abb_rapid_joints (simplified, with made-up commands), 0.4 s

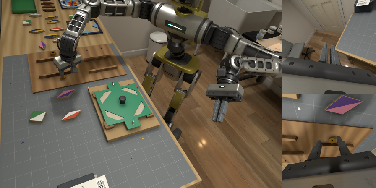R joints 96 36 -104 67 86 -94 -50, 545 -318 70, -7 -30 -95, 98 -18 -2, 46. L joints 103 84 -93 128 44 -69 25, 489 376 221, 83 23 -52, -14 -80 -59, 8. Torso joints 369. Base. Camera 1027 354 725, -64 -34 -69, -56 82 12
T_ROB_R: MoveAbsJ [96.2,35.9,-104.4,67.0,85.9,-94.3,-49.6], v10, fine, tool0;
T_ROB_R: g_MoveTo 46.1;
T_ROB_L: MoveAbsJ [102.8,83.7,-93.3,128.4,43.9,-68.9,24.9], v10, fine, tool0;
T_ROB_L: g_MoveTo 8.2;
Set_torso [369.5];
Set_base [0.0,0.0,0.0];

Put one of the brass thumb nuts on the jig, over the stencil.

T_ROB_R: MoveAbsJ [95.2,38.3,-105.0,64.1,83.8,-94.4,-49.0], v150, fine, tool0;
T_ROB_L: g_MoveTo 9.1;
Set_base [-0.3,0.0,0.0];
